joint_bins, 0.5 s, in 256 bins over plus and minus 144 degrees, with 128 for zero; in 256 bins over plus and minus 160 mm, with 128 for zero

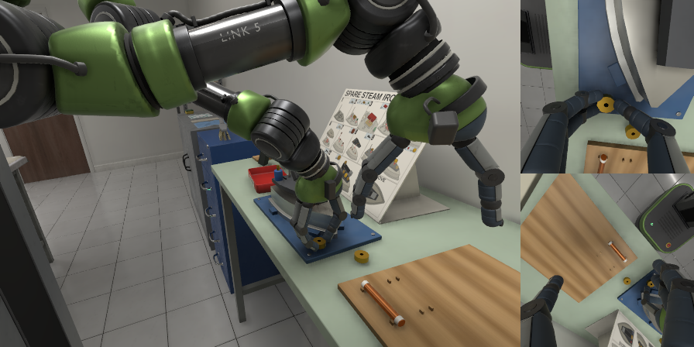R joints 11 0 101 -20 -66 -149, 511 -342 173, 0 0 -100, -77 64 0, 126, tips 0 -72 145, 12 71 147, -12 71 146. L joints -48 27 40 -43 -46 -106, 486 -156 29, 0 0 -100, 100 1 0, 16, tips 0 17 145, 12 -14 146, -12 -17 146. Torso joints 820. Base. Camera 235 -558 344, 31 89 -35, 93 -35 -8

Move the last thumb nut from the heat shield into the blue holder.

128 128 128 128 128 128 255 128 128 128 128 128 128 128 128 128 128 128 128 128 128 128 66 128 144 131 128 114 130 128 112 131 128 128 128 128
